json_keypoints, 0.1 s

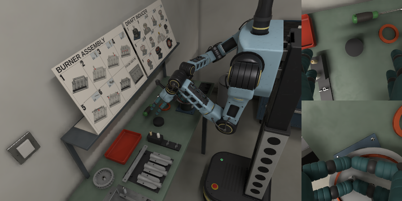R 375 20 89, 4 7 -100, 87 -49 0, 0, tips 19 -7 109, 19 6 109, -19 8 109, -19 -6 107. L 447 185 185, 48 -12 -87, -25 -97 0, 112, tips 19 66 131, 19 -66 131, -19 -66 131, -19 66 132. Base. Camera 49 921 876, 42 -66 -62, -89 -44 -13
{"right": {"points": [370.3, 12.0, 208.1, 366.0, 25.1, 88.5, 383.4, 15.2, 88.5], "thumb": [18.6, -6.5, 108.7], "index": [18.6, 6.4, 108.7], "middle": [-18.6, 8.2, 108.9], "ring": [-18.6, -5.6, 106.9]}, "left": {"points": [389.2, 200.2, 288.8, 431.0, 121.5, 184.9, 463.4, 249.2, 184.7], "thumb": [18.5, 66.4, 131.4], "index": [18.6, -66.0, 131.2], "middle": [-18.6, -65.8, 131.1], "ring": [-18.6, 65.9, 131.5]}, "base": [0.0, 0.0, 0.000]}

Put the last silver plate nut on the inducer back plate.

{"right": {"points": [365.7, 14.4, 206.8, 351.8, 25.4, 87.1, 381.2, 21.8, 87.1], "thumb": [18.6, -13.5, 108.7], "index": [18.6, 13.0, 108.6], "middle": [-18.6, 12.9, 109.1], "ring": [-18.6, -12.5, 108.6]}, "left": {"points": [389.0, 200.4, 288.8, 430.8, 121.8, 184.9, 463.2, 249.4, 184.8], "thumb": [18.5, 66.0, 131.2], "index": [18.6, -66.4, 131.0], "middle": [-18.6, -65.8, 131.2], "ring": [-18.6, 65.6, 131.4]}}
